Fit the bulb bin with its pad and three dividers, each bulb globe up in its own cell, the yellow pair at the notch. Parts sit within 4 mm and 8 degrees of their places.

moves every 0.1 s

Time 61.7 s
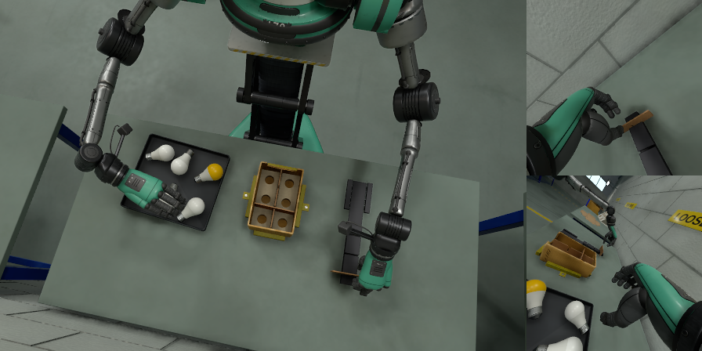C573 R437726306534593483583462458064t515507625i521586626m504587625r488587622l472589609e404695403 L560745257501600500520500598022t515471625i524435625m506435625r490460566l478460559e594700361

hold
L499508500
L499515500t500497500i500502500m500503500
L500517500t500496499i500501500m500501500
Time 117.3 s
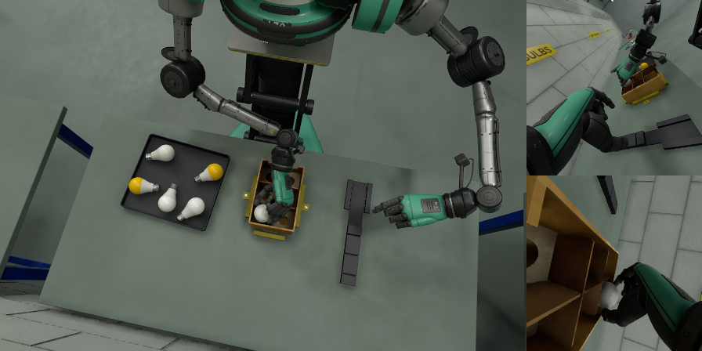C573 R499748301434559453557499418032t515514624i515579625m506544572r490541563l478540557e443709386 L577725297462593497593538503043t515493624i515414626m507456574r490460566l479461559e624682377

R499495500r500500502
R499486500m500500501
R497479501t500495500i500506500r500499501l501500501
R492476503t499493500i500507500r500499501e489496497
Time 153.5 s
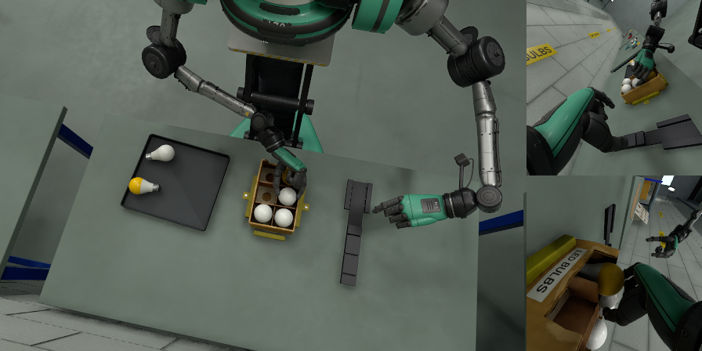C573 R516748315485548414598499482030t515516624i515577625m506545563r490542556l478542551e428712404 L577725297462593497593538503043t515493624i515414626m507456574r490460566l479461559e624682377

Rt500498500i500502500
Rt500498500i500502500
Rt500498500i500502500
Rt500498500m500499505r500500503l500499504
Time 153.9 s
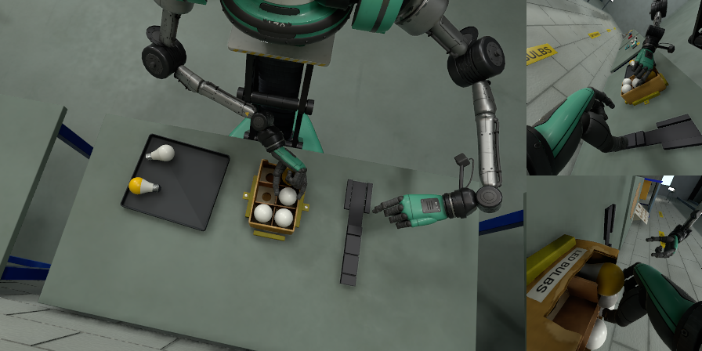C573 R516748315485548414598499482033t515514624i515579625m506545563r490542556l478542551e428712404 L577725297462593497593538503043t515493624i515414626m507456574r490460566l479461559e624682377

Rm500498507r500499503l500499503
Rm500498507r500499507l501498505
Rm500500506l500500503
Rm500500505l500501503
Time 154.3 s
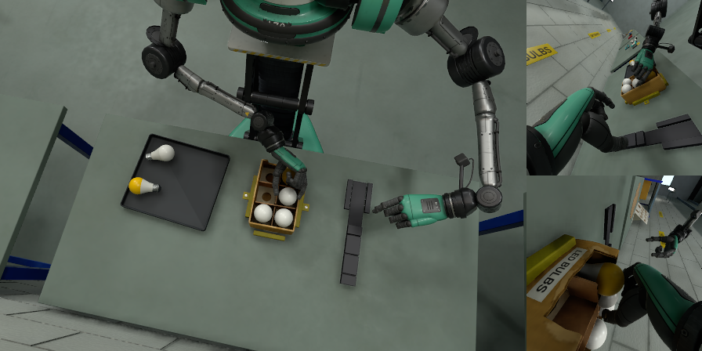C573 R516748315485548414598499482033t514513624i515580625m506543571r490540563l478540556e428712404 L577725297462593497593538503043t515493624i515414626m507456574r490460566l479461559e624682377

Rr500500502l500500502
R500498500r500500502
R500490500r500500502
R498481501500501500500t500498500i500503500l501500501
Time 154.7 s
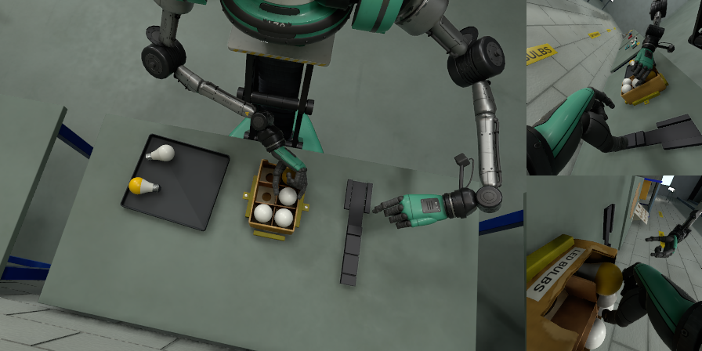C573 R516746315485548414598499482033t515513624i515580625m506543574r490540565l478540558e428712403 L577725297462593497593538503043t515493624i515414626m507456574r490460566l479461559e624682377

R492476503501503499500t500494500i500507500
R484477507502507498500
R473484511503511496500l500499501e486498514
R464493515505515496500e485499522
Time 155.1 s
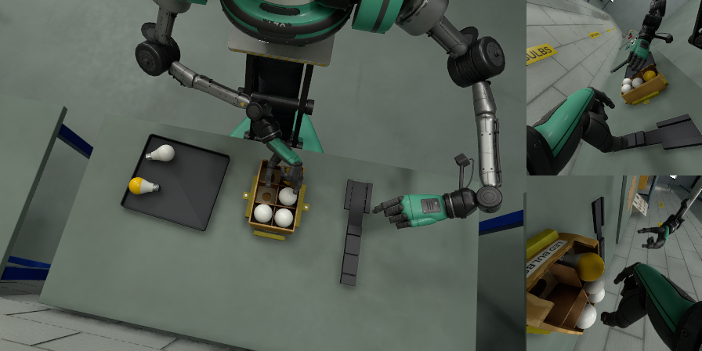C573 R509737318479551417596496473042t514508624i515586625m506543574r490541566l479540559e423710406 L578725297462593497593538503043t515493624i515414626m507456574r490460566l479461559e624682377

R460497517505517495500e486499527
R460498517505517495500
R460500517505517495500
R460501516506517495500
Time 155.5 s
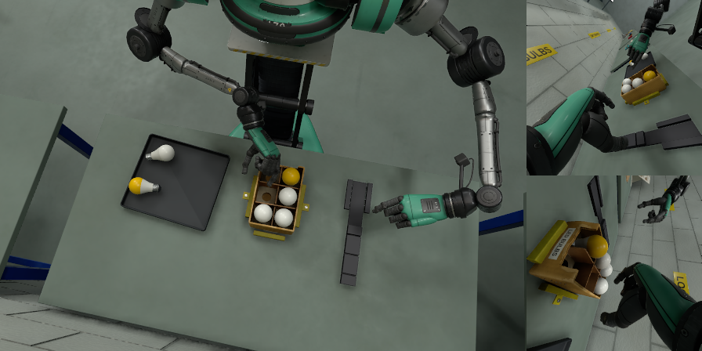C573 R492737325464559428587492451042t515507624i515586625m506543574r490541566l478539559e417709417 L577725297462593497593538503043t515493624i515414626m507456574r490460566l479461559e624682377

R460503516506517495500
R460505516505517496500
R460506516505518496500
R460507516505518495500
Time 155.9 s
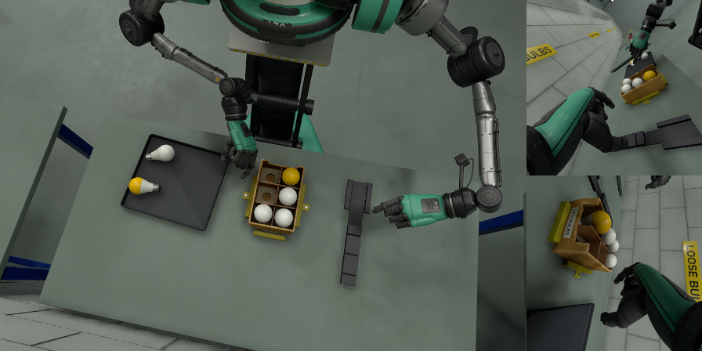C573 R475739333453568443571491431042t515507624i515586625m506543574r490541566l478539559e412706427 L577725297462593497593538503043t515493624i515414626m507456574r490460566l479461559e624682377

R460508516506517495500e486487517
R460509516506517495500e485485515
R460509516506517495500e486485514
R460509515505517496500e486484514
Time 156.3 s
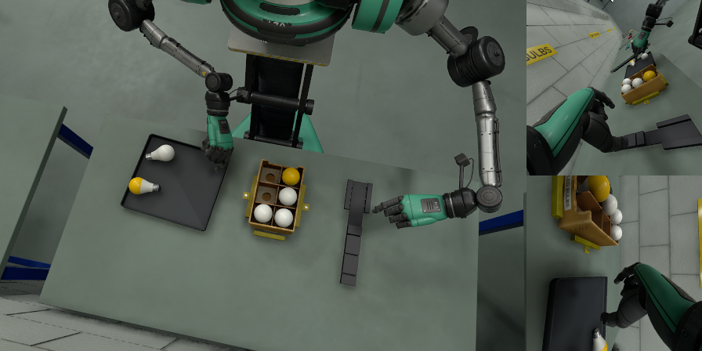C573 R458743341447576462551493415042t515507624i515586625m506543574r490541566l478539559e405699435 L577725297462593497593538503043t515493624i515414626m507456574r490460566l479461559e624682377

R460509515505517496500e486483512
R460508515505517495500e486481511
R460509516506516495500
R462508515506515496500
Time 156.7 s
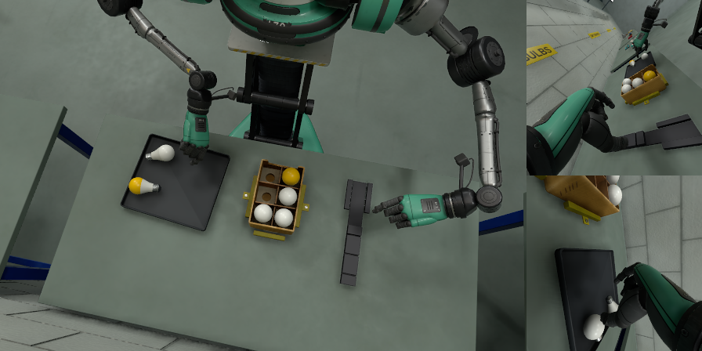C573 R441747348446582481529497404042t515507624i515586625m506543574r490541566l478539559e399691439 L577725297462593497593538503043t515493624i515414626m507456574r490460566l479461559e624682377

R469506511504513497500
R478504508503510497500
R488502505
hold
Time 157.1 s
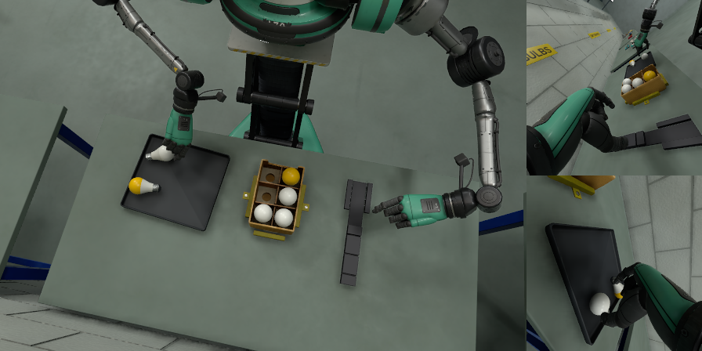C573 R431749353448585493515500401042t515507624i515586625m506543574r490541566l478539559e396685441 L577725297462593497593538503043t515493624i515414626m507456574r490460566l479461559e624682377

R500500500
hold
hold
R496507499
R491515499t500503500i500497500
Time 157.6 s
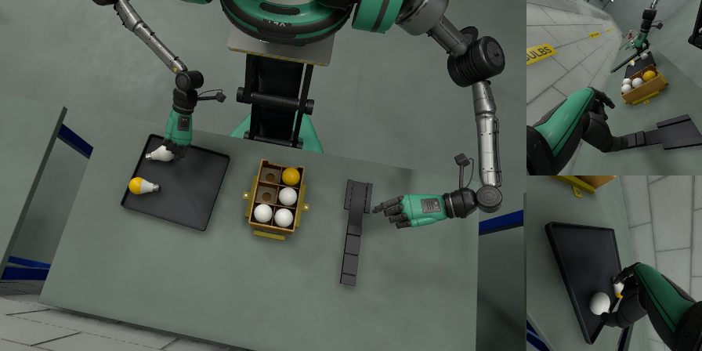C573 R430750353448585493515501401042t515507624i515586625m506543574r490541566l478539559e396685441 L577725297462593497593538503043t515493624i515414626m507456574r490460566l479461559e624682377

R490517499t501504500
R491514499t501508500i501492500m500500498r500500498l501500498
R492513499t500501500i500498500m500501500r500499500l501500500
R492512499t500505500i501495500m500500499r500500499
